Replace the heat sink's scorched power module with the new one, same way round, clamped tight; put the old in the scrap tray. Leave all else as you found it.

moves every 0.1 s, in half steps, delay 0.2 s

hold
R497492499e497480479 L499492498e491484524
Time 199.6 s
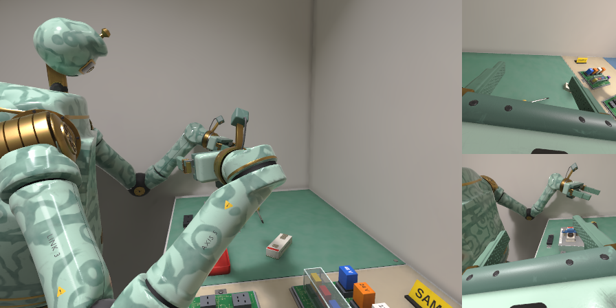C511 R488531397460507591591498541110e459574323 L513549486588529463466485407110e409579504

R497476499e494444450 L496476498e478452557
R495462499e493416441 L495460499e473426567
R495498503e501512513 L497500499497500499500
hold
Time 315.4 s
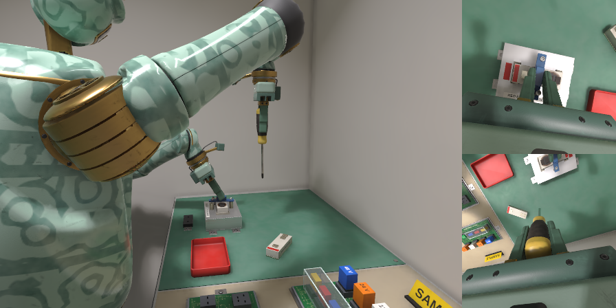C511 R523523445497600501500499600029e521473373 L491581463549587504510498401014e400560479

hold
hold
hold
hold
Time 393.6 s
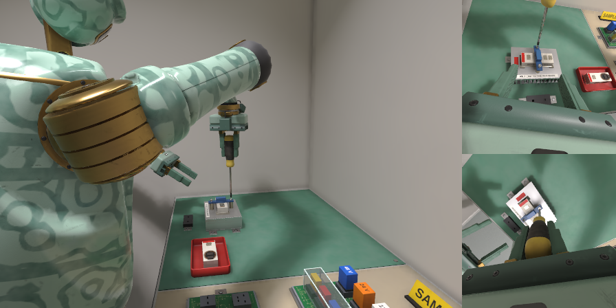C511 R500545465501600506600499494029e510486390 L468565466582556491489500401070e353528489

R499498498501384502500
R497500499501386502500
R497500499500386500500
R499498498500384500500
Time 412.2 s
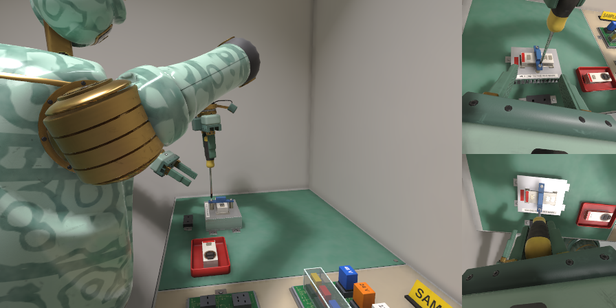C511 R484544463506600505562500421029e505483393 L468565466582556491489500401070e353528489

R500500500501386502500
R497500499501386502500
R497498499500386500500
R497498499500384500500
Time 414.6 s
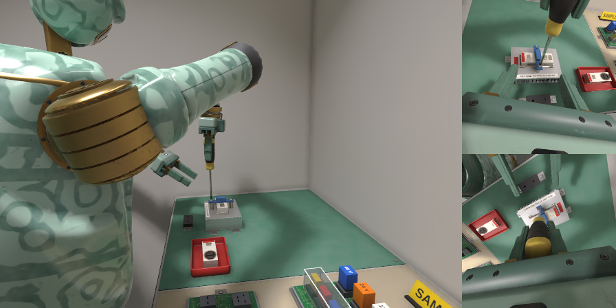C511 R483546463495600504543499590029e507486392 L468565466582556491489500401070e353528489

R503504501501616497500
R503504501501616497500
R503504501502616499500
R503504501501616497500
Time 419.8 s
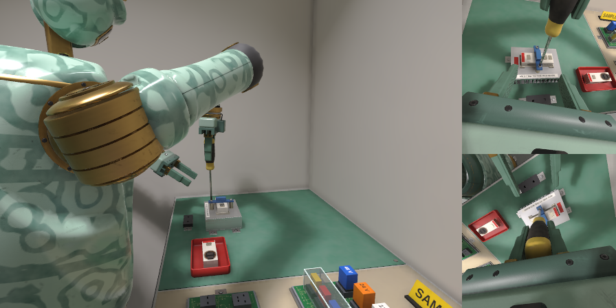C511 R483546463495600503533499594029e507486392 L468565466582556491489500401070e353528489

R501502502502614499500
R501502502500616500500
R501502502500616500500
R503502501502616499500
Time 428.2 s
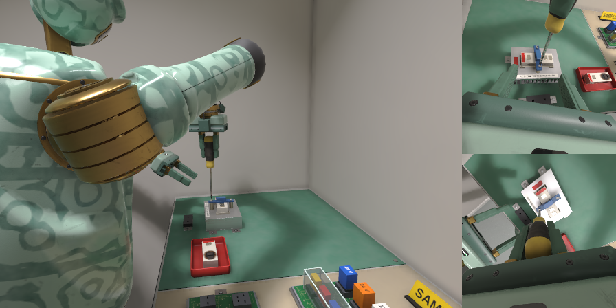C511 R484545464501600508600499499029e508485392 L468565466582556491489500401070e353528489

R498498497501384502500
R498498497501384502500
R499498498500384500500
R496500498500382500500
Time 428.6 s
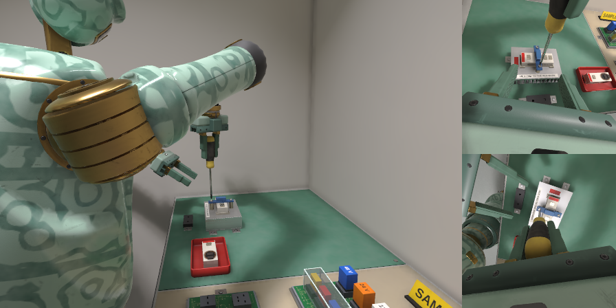C511 R484545464495600505557499582029e508485392 L468565466582556491489500401070e353528489

R498500497500384500500
R501498497500384500500
R501500497501392502500
R498508497501432502500
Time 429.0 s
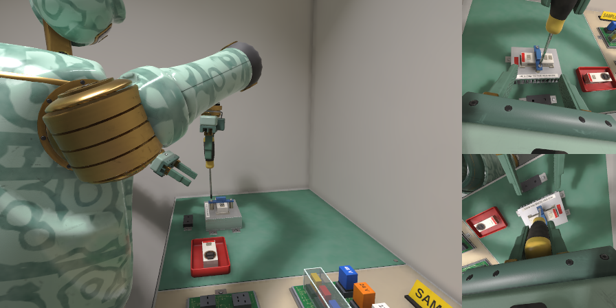C511 R483545463495600499473500596029e504486394 L468565466582556491489500401070e353528489

R499516498500482500500
R500512500499544498500
R500506500499592498500
R501506502500612500500
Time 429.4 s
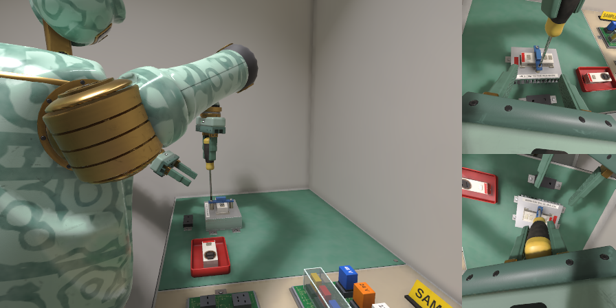C511 R483546463495600497451500587029e504487395 L468565466582556491489500401070e353528489

R501506502500618500500
R501506502499618498500
R501506502499618498500
R503506501499618498500
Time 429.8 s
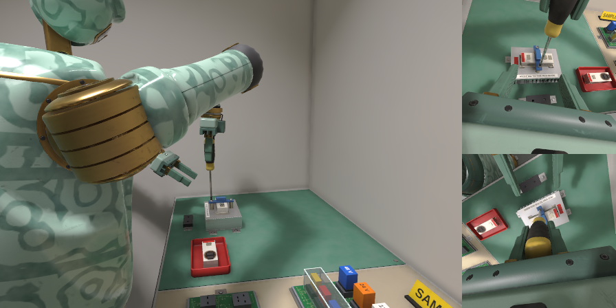C511 R483547463494600503530499595029e507486393 L468565466582556491489500401070e353528489

R503506501500620500500
R503506501502620499500e506504499
R503506501499618498500
R503506501499618498500
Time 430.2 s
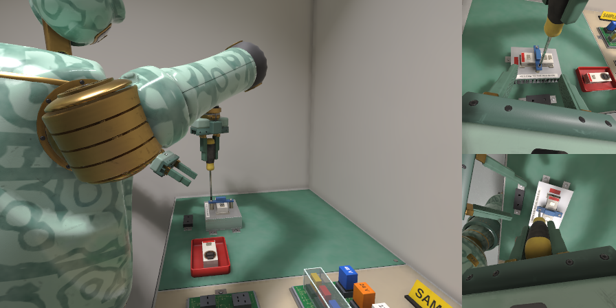C511 R484547464498600507592499538029e508486392 L468565466582556491489500401070e353528489

R502506499502618499500
R502506499502618499500
R502506499500618500500
R502506499500618500500
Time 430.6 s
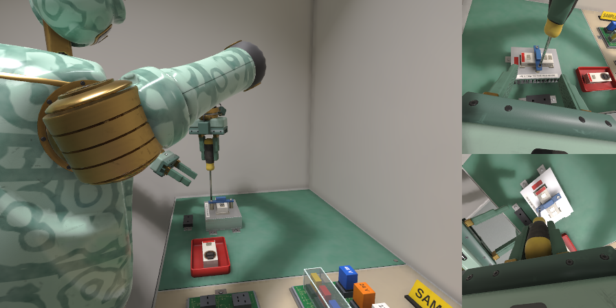C511 R484547463505600507584500445029e507486392 L468565466582556491489500401070e353528489

R502506499499618498500
R499506498500620500500
R499506498502620499500
R499506498502618499500
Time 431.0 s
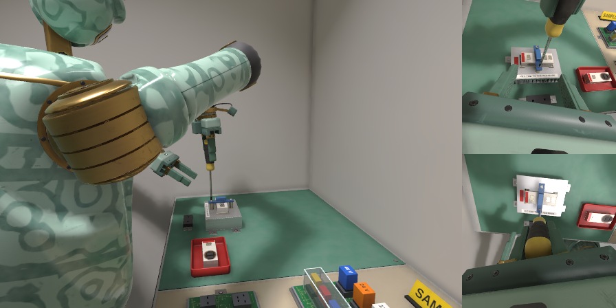C511 R484547463508600502523500403029e504486394 L468565466582556491489500401070e353528489

R499506498500618500500
R500506500500620500500e498520508
R497504499500612500500
R500496500502570499500
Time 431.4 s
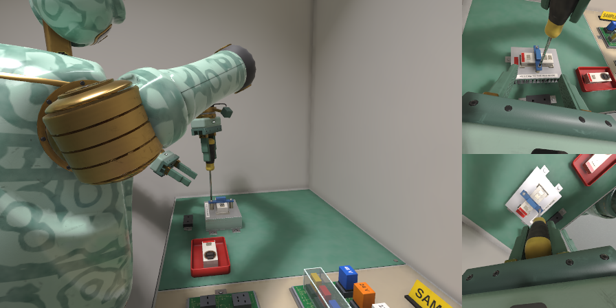C511 R484547463507600497440501420029e502488396 L468565466582556491489500401070e353528489

R500488500502520499500
R503486501502460499500
R503488501502410499500
R500496500500388500500
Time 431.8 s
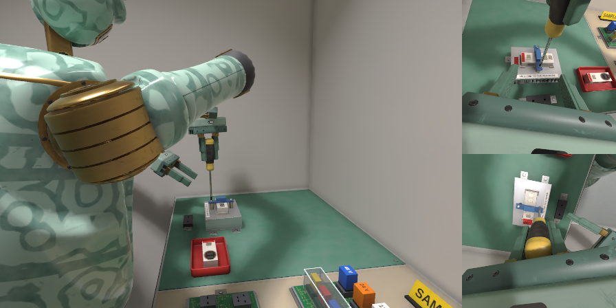C511 R484545463506600496421502439029e502488396 L468565466582556491489500401070e353528489

R500500500500386500500
R501500502501384502500
R500498500501384502500
R500498500500386500500
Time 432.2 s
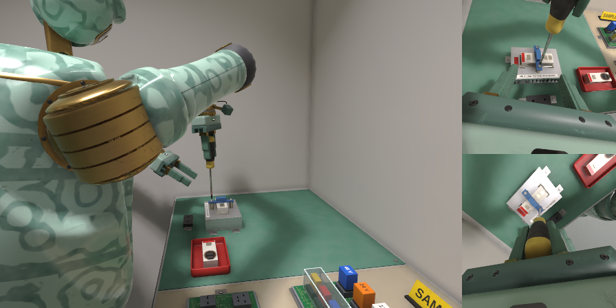C511 R484545463508600501494502400029e504486394 L468565466582556491489500401070e353528489

R499498503500386500500
R499498503500384500500
R498498501501384502500
R497498499501384502500
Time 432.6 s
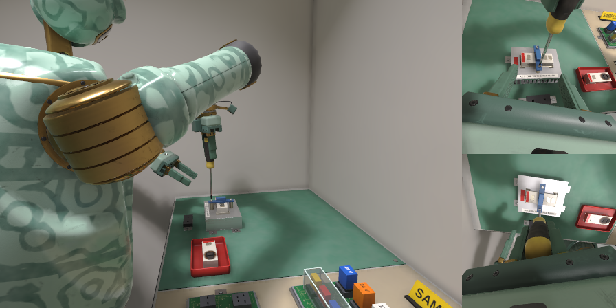C511 R484545464506600505565500424029e506485393 L468565466582556491489500401070e353528489

R497500499500386500500
R497500499502386499500
R497498499501384502500
R499498498501384502500
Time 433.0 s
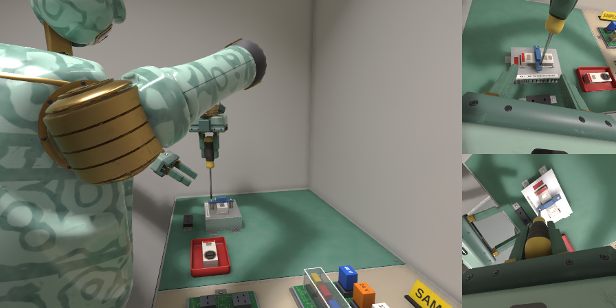C511 R484545464501600508600499500029e508485391 L468565466582556491489500401070e353528489

R499498498500384500500
R496500498500384500500
R496498498500386500500
R498498497500386500500
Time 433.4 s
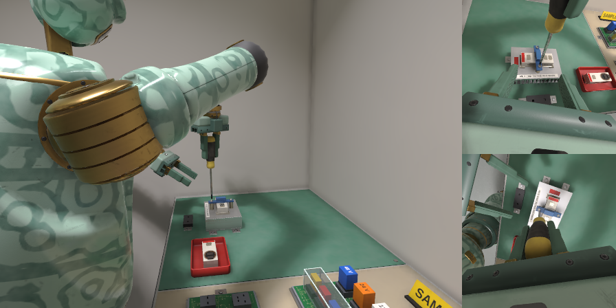C511 R484545464496600505564499577029e508486392 L468565466582556491489500401070e353528489

R498498497500384500500
R501500497501384502500
R501500497501392502500
R499498498500432500500
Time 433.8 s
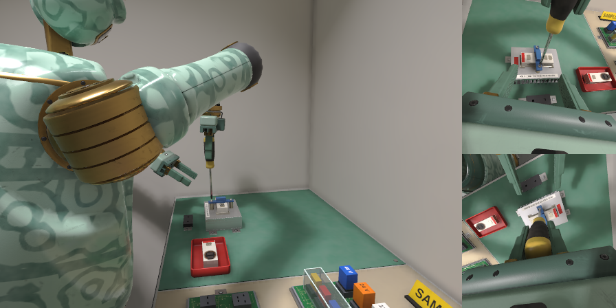C511 R483545463495600499473500596029e505486394 L468565466582556491489500401070e353528489

hold
R499498498500496500500
hold
hold
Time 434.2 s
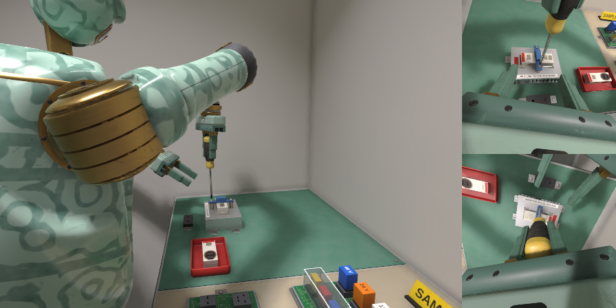C511 R483545463496600497446500584029e503486395 L468565466582556491489500401070e353528489

R499508498500504500500
R496516498500514500500
R497512499500552500500
R501504502500590500500
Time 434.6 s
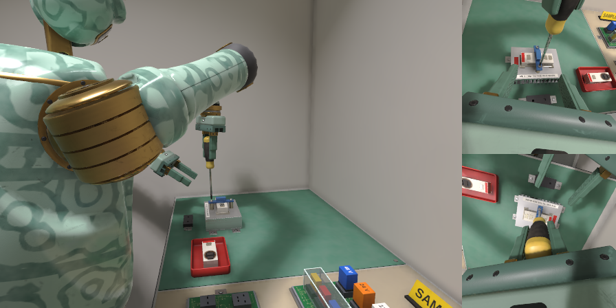C511 R483547463495600497449500586029e504487395 L468565466582556491489500401070e353528489

R501504502500610500500
R501504502500614500500
R501504502500614500500
R501504502500610500500
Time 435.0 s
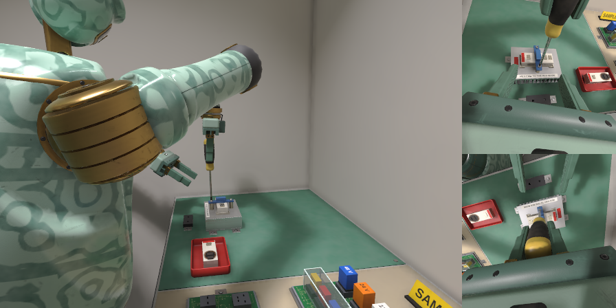C511 R483547463494600502510499600029e507487393 L468565466582556491489500401070e353528489

R501504502500584500500
R501504502500556500500
R501504502500544500500
R501504502502542499500
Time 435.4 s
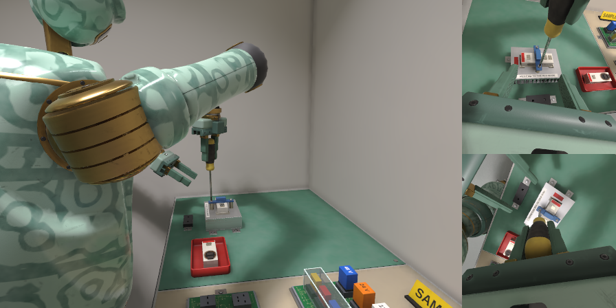C511 R483547463496600506573499569029e508486392 L468565466582556491489500401070e353528489

R501504502502540499500
R501504502500540500500
R501504502500542500500
R503504501502542499500
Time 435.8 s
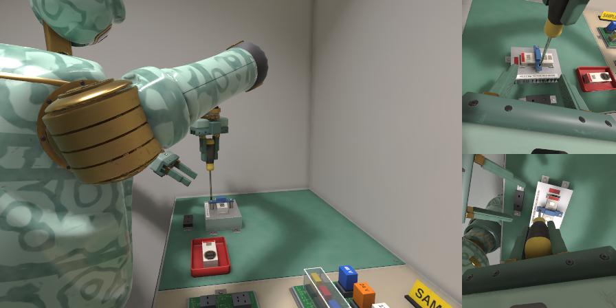C511 R483547464498600507589499546029e508486392 L468565466582556491489500401070e353528489

R503504501502542499500
R503504501500542500500e503508501
R501504502500542500500
R503504501502542499500
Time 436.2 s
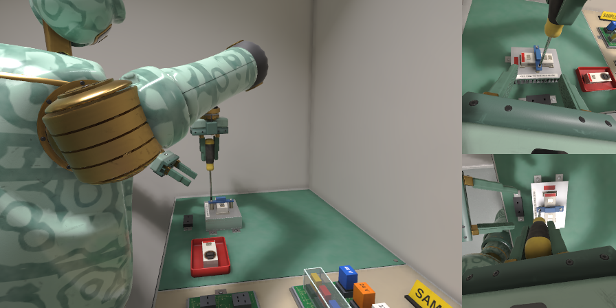C511 R484547464500600508598499520029e509486392 L468565466582556491489500401070e353528489

R500498500500488500500
hold
hold
hold
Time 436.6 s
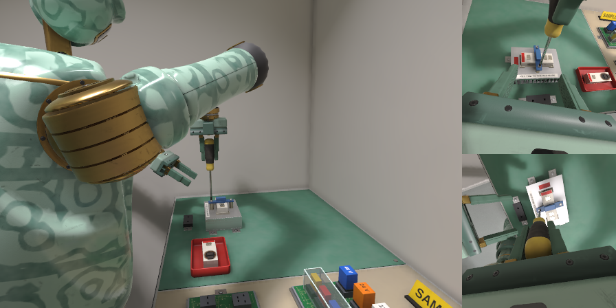C511 R484547464500600508599499517029e509486392 L468566466582556491489500401070e353528489

hold
R499502498502518499500
R501504497502536499500
R501504497502544499500
R499504498499546498500
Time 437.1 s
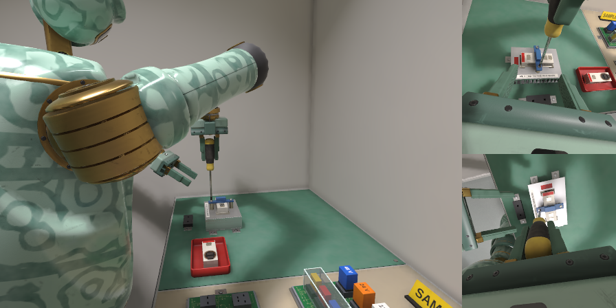C511 R484547464501600509600499509029e509486391 L468565466582556491489500401070e353528489

R500504500499550498500
R502504499500546500500
R502504499500530500500
R502504499500514500500
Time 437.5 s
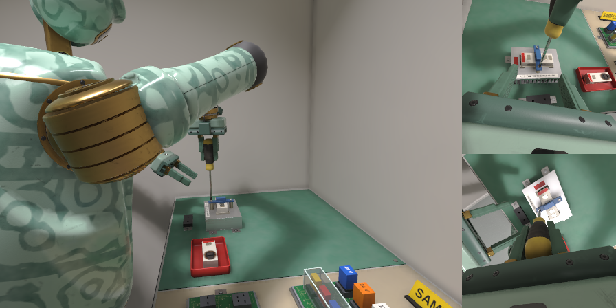C511 R484547464504600509597499474030e508486392 L468565466582556491489500401070e353528489

hold
hold
R502504499500524500500
R502504499500542500500
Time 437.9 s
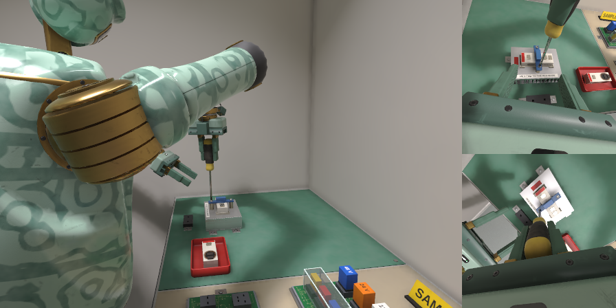C511 R484547463504600509595499470030e508486392 L468565466582556491489500401070e353528489

R502504499500546500500
R502504499500546500500
R501504497500546500500
R501504497500546500500
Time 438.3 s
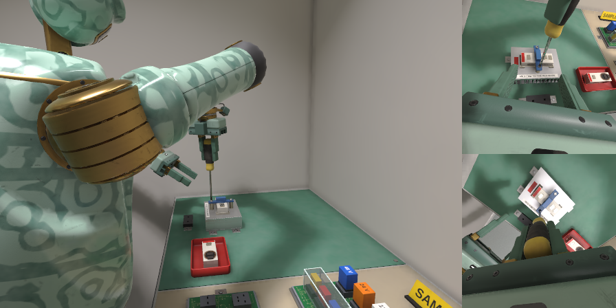C511 R484547464505600508585500447029e507486392 L468565466582556491489500401070e353528489

R499504498498532501500
hold
hold
R499504498500506500500
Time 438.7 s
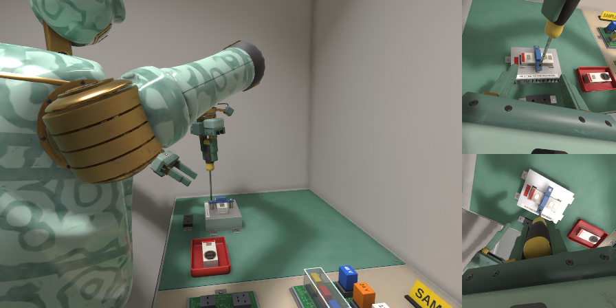C511 R484547463507600507571500429029e507486393 L468565466582556491489500401070e353528489

hold
hold
R501504497498518501500
R501504497500532500500
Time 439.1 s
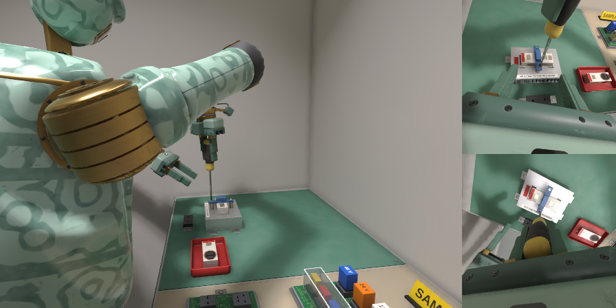C511 R484547463507599507570500429029e507486393 L468565466582556491489500401070e353528489

R501504497500538500500
R499504498498536501500
R500504500498526501500
hold
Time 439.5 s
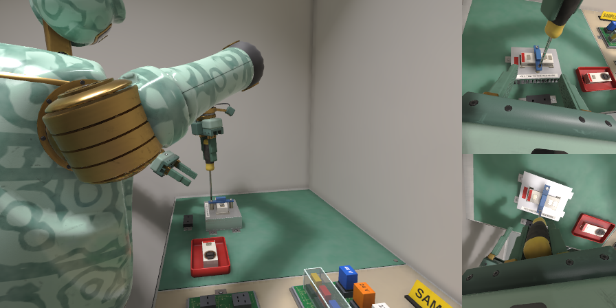C511 R484547463508599506556501417029e506486393 L468565466582556491489500401070e353528489

R501504497500508500500
hold
hold
R500504500498518501500
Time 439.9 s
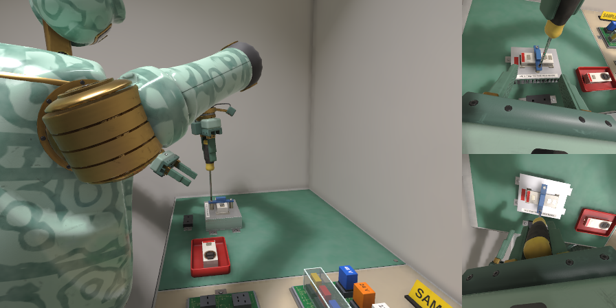C511 R484547463508599506551501414029e506486393 L468565466582556491489500401070e353528489

R500504500498532501500
R501504497500536500500
R501504497500534500500
R501504497500524500500
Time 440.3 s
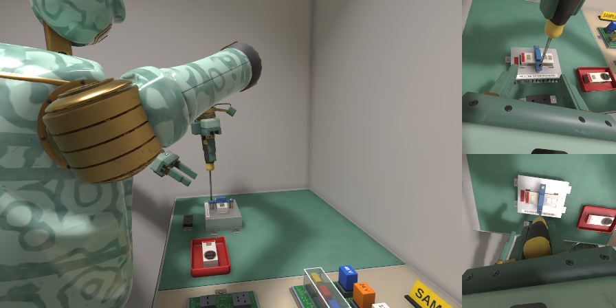C511 R484547463509600505541501409029e505486393 L468565466582556491489500401070e353528489

hold
hold
R500504500498502501500
R500504500498494501500
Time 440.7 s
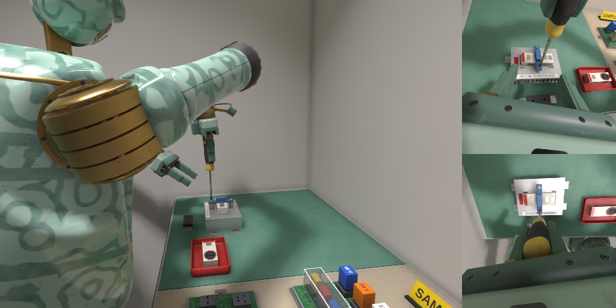C511 R484547463509599504532501405029e505486394 L468565466582556491489500401070e353528489

R499504498500488500500
R499504498500486500500
R499504498500490500500
hold
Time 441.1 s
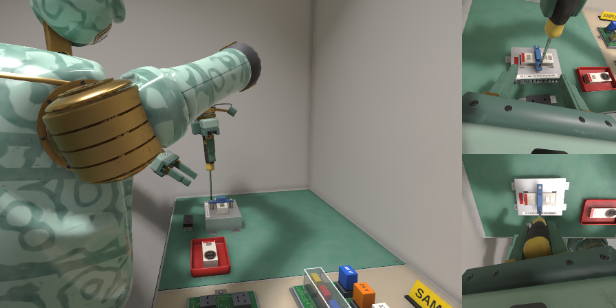C511 R484547463509600505537501407029e506486393 L468565466582556491489500401070e353528489

hold
hold
R500496500498498501500
R500486500498496501500 L502498499
R504470495505494504500 L506494494504502502500
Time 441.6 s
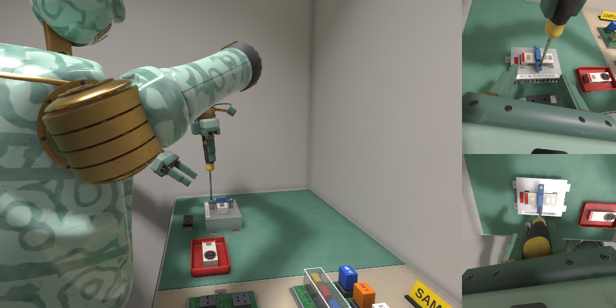C511 R484547463509600505540501408029e505486393 L468565466582556491489500401070e353528489

R511460491512488512500 L514490489508504505500
R528474484524476528500 L533480478513506511500
R542496477539462542500 L554468466522510517494
R557520471557452552500 L570458454530514524500
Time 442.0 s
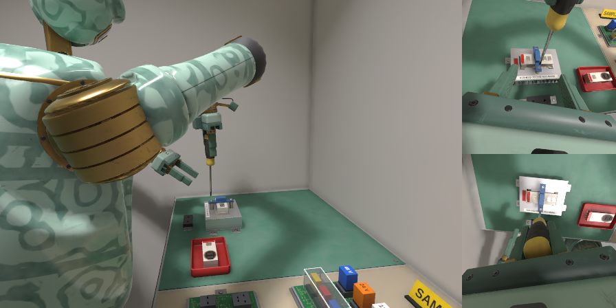C511 R487541462498599514549513414029e515485386 L472563464580560492486505401070e359531491

R562536463569446557500 L579452449536516525495
R564540459576448553500 L577450450537516527500
R565536461581456547500 L574450452536516525500
R564532462583464541500 L568450455533516524500
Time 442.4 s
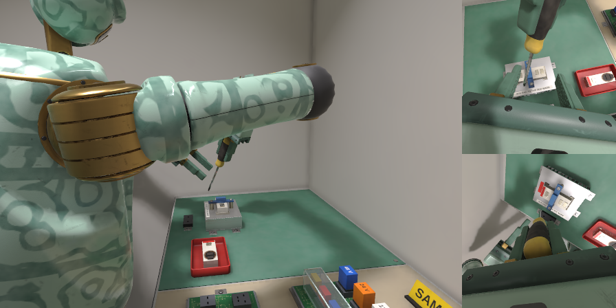C511 R499547454451574546560567456029e539513358 L488553453567575499472524407060e394530495

R564530462581472538500 L566454458532514523500
R551524468566482528500 L552464467525512518500
R533516478546492519500 L533476478516508511500
R514508492525496511500 L513486490508504505500
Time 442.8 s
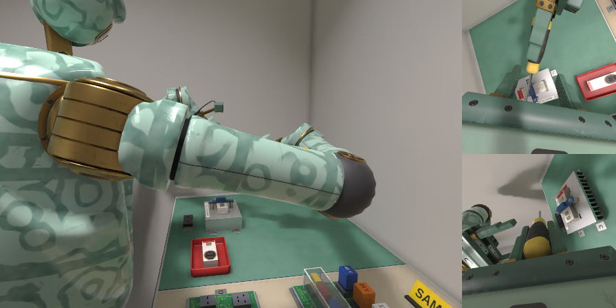C511 R512553446425527561543589513029e537540342 L502544443554584511456538419060e423514489

L502494496
hold
R499498498
hold
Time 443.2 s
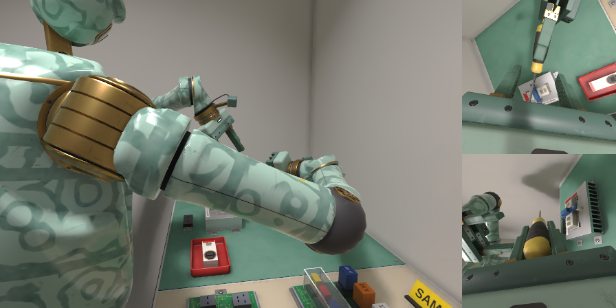C511 R514555445423517562539589524029e535544342 L504542442552585513454540421060e426511487

L505508501
L512518505500500500497
L522534506
L530548508499498498500
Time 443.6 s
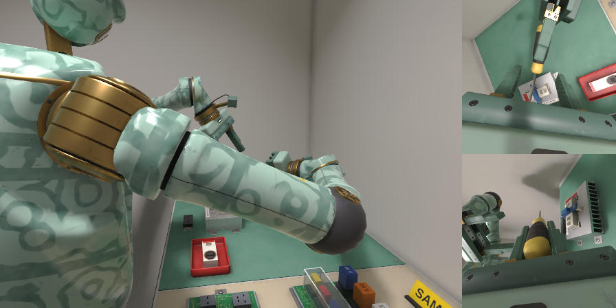C511 R514554445423517562539589524029e535544341 L505544442552585512454540421060e427513486

L531550509
L527544507
L519532505
L511518503
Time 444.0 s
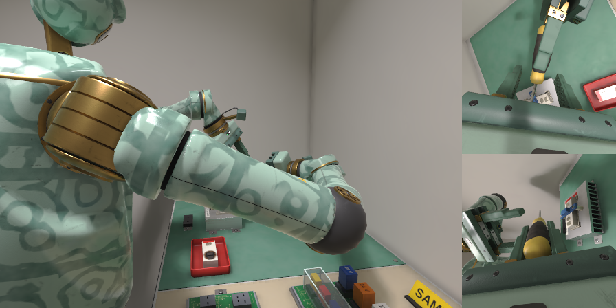C511 R514555445423517562539589524029e535544342 L512555444552584512455540420057e429521484

hold
hold
L499500498502500499460
L500500500500500500460
